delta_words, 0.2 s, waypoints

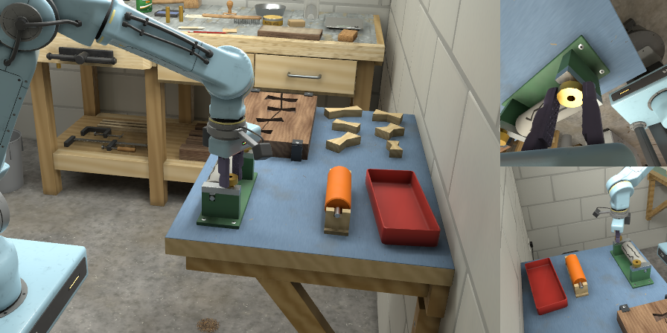R -28 481 992, 0 100 -1, -58 -1 -82, 27. Camera 571, 1 42 91, 100 -3 0

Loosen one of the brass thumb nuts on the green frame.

R right 2 tipaway 1 ccw 9 close 27
